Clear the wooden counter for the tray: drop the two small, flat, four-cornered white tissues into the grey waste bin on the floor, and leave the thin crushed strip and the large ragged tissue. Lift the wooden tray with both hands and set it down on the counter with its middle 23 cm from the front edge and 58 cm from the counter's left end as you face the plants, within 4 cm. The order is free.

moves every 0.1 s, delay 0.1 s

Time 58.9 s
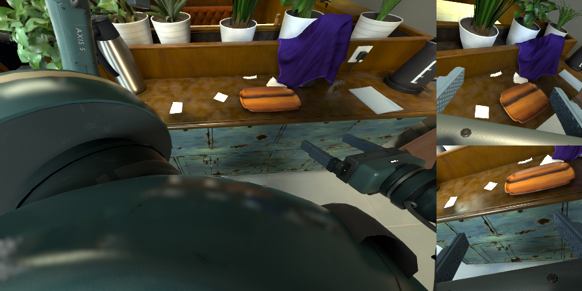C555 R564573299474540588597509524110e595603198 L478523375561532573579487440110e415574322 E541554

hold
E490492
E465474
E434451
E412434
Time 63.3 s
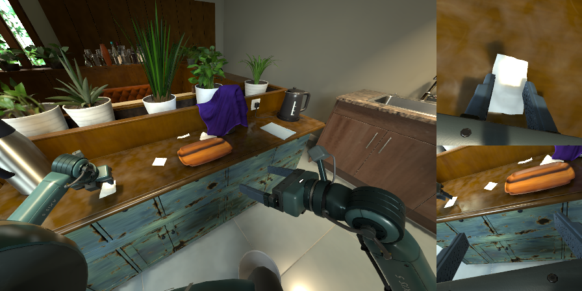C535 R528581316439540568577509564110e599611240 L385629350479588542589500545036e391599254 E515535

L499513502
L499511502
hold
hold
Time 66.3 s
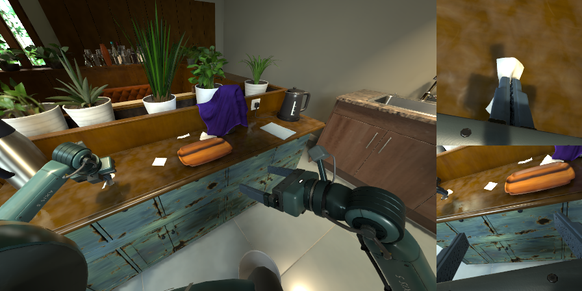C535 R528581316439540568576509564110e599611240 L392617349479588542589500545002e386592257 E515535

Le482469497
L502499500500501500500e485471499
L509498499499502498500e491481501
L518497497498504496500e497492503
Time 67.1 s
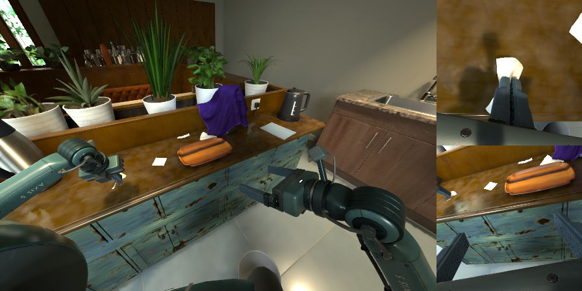C535 R528581316439540568577509564110e599611240 L410615346497592538594489533002e377576260 E515535

L557503495497511488500
L557507496497512488500
L556511497498512488500
L555513497500511489500e514522514
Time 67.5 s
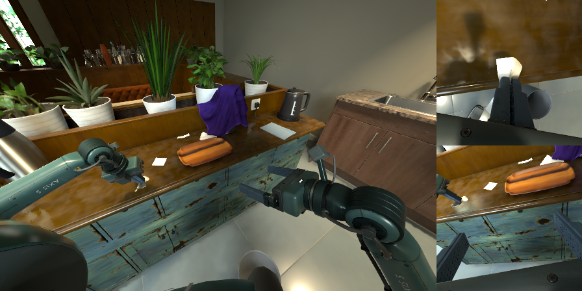C535 R528581316439540568577509564110e599611240 L434618344518593533595475518002e379576267 E515535

L554516498501511490500
L553519498501511490500
L552521498501511491500
L551523498502510492500
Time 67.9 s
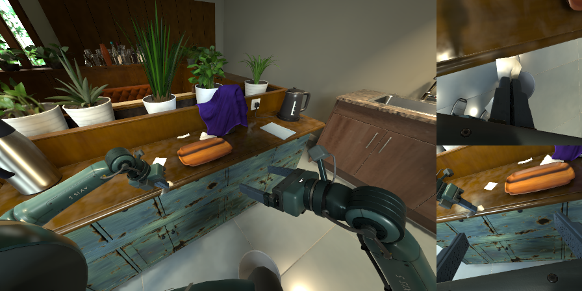C535 R528581316439540568577509564110e599611240 L457626343536589529592462503002e388589272 E515535

L549524499503510493500
L548525498503510494500
L547527498503510494500
L546528497504510495500
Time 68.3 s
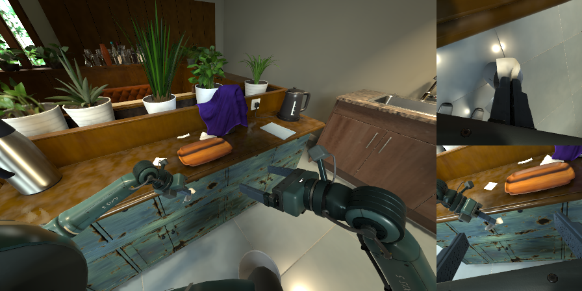C535 R528581316439540568577509564110e599611240 L477637342548584526588453488002e399601275 E515535

L545528497505510495500
L544529496505509496500
L544530495505509497500
L543531494505510497500
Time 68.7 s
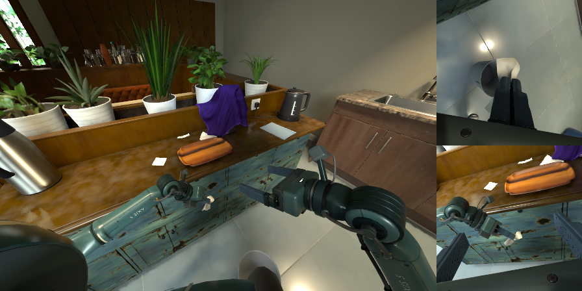C535 R528581316439540568577509564110e599611240 L497649341557579524582450472002e411610276 E515535

L542531494505510498500
L542531493506510499500
L542531491506510500500
L541532490507510500500
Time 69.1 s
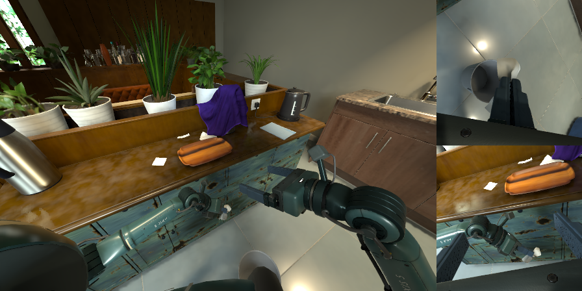C535 R528581316439540568577509564110e599611240 L513661338561576522576451458002e421614277 E515535

L541532489507510500500
L540532487507511501500
L540531485507511503500
L540530484507511503500
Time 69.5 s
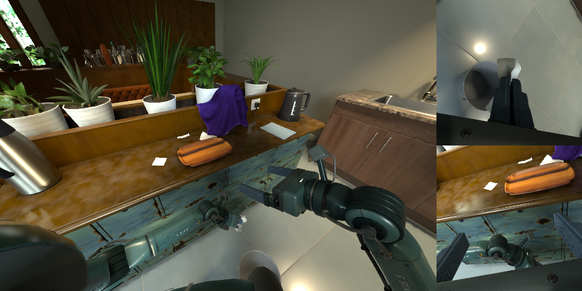C535 R528581316439540568577509564110e599611240 L532677332564575519568458440002e439618278 E515535

L540530481507512504500
L539529479508512505500
L538528477508512506500
L537527475507512506500
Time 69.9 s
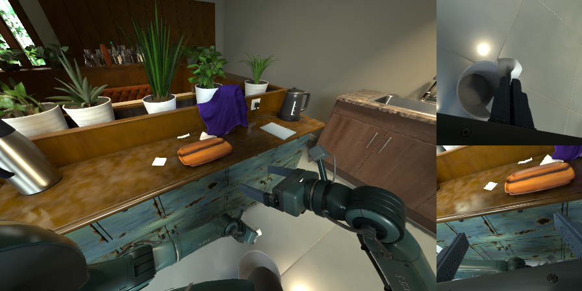C535 R528581316439540568577509564110e599611240 L549689323562577516558470424002e456618278 E515535

L534523475507511506500
L529519476506510507500
L521514482505508506500
L514509488503505504500
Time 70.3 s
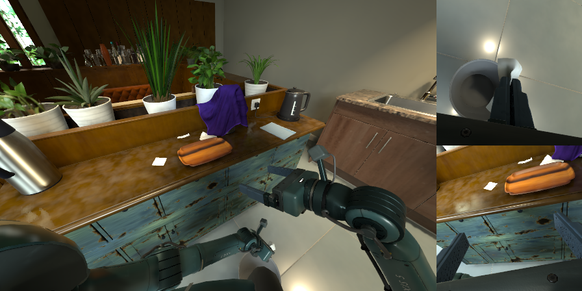C535 R528581317439540568577509564110e599611240 L562697314557581515548482414002e472615277 E515535

L506504493
hold
hold
hold
L500501500
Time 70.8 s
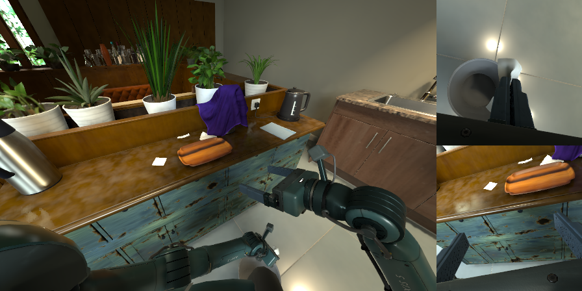C535 R528581316439540568577509564110e599611240 L563698312556582514547483413002e475615276 E515535

R500504500 L500504500e501501502
R500510500e500509499 L500509500e500508503
R500517500e500517500 L500516501e500516501
R500522500e500521499 L500523501e502520500
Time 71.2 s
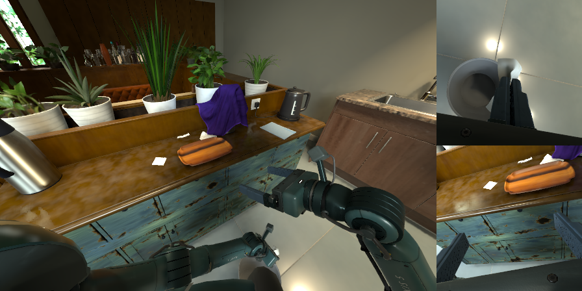C535 R528582316439540568577509564110e599611239 L563699312556582515547483413002e475614277 E515535

R500526500e500523496 L500528500e506519500
R500525500e500522497 L501525500e504519500
R500523500e500522498 L501522500e502521500
R500521500e500521500 L500521500e500521500
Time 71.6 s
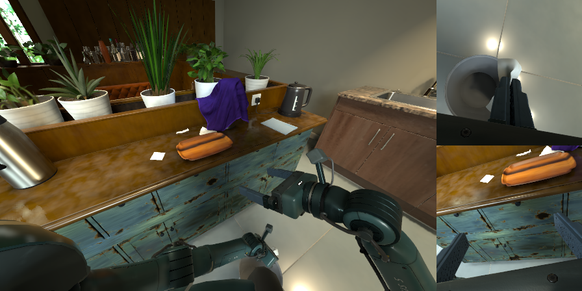C535 R528583316439540568576509564110e599612238 L563700312556581514547483413002e477615277 E515535

R500521500e500521500 L500521500e500521500
R500520500e500521501 L500521500e499521500
R500520500e500521501 L500520500e498522500
R500520500e500521501 L500521500e499522500
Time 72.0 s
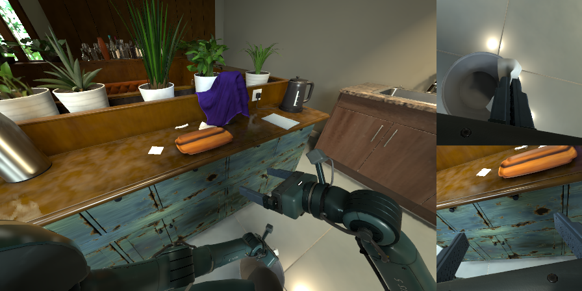C535 R528583316439540568577509564110e599612238 L563701312556582514547483413002e477615277 E515535

R500521500e500521501 L500521500e499522500
R500521500e500522500 L500521500e499522500
R500521500e500521501 L500521500e499522500
R500517500e500520504 L500518500e495524500
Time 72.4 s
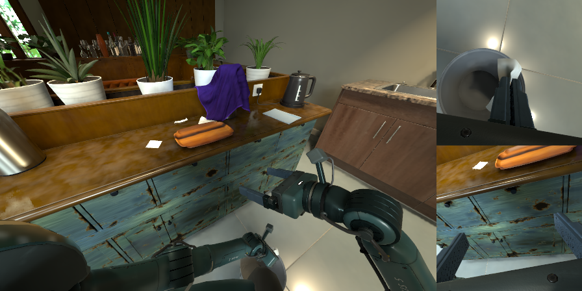C535 R528583316439540568577509564110e599611238 L563700312556582514547483413002e477614277 E515535

R500511500e500515505 L500511500e493519500
hold
hold
hold
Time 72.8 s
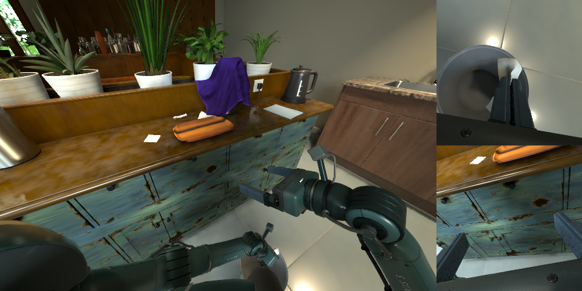C535 R528581316439540568576509564110e599610240 L564698312556581514547483413002e475614277 E515535

hold
hold
L500498500500501500540
L500497500500501500540
L499498500500500500540
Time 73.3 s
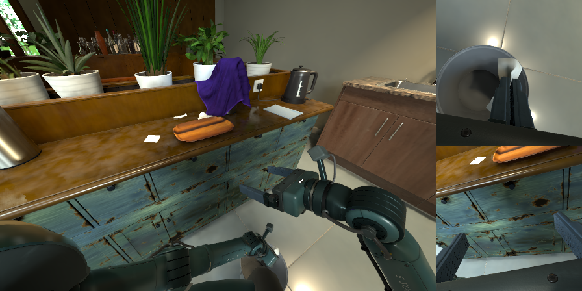C535 R528581316439540568576509564110e599611240 L563698312556582514546483413009e474615277 E515535

L500498500500500500540
L498495504499500500540
L495490510498501499533
L490480516497502499500
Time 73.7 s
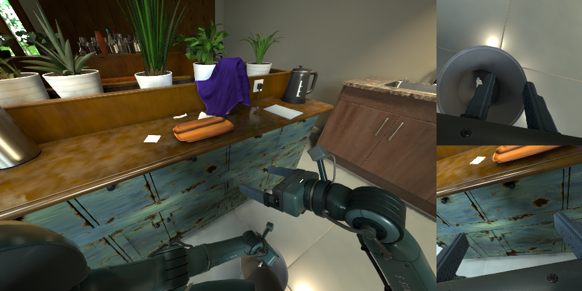C535 R528581316439540568577509564110e599611240 L563696313556582513546482413045e472615279 E515535

L487470521496502500500
L485461524495502499500
L483457524494502499500
L482456523494501500500
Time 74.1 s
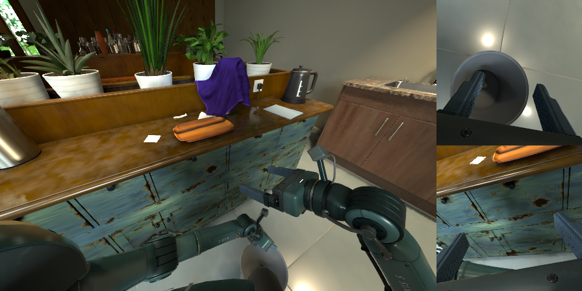C535 R528581316439540568576509564110e599611240 L557683322558581507544476413065e461613287 E515535

L482455522495500500500
L481455521495500501500
L480454520495500501500
L480454518496499501500
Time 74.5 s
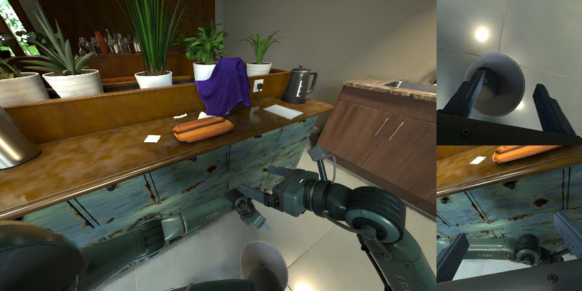C535 R528581316439540568576509564110e599611240 L550666331557582501544471415065e454610293 E515535

L479454517496498501500
L478454516497497501500e485488513
L477455516497497502500e486488512
L476455514497496502500
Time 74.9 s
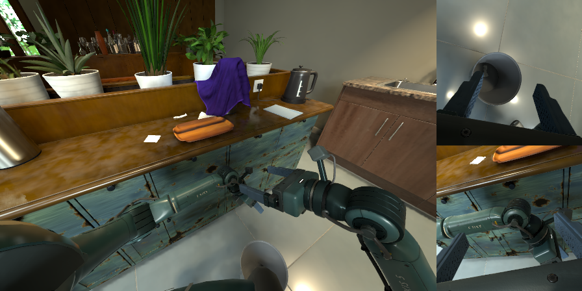C535 R528581316439540568576509564110e599611240 L540643339556583498547467418065e445603301 E515535

L475455514498495503500
L473455514499495503500
L472456514499494503500
L471457513499493503500
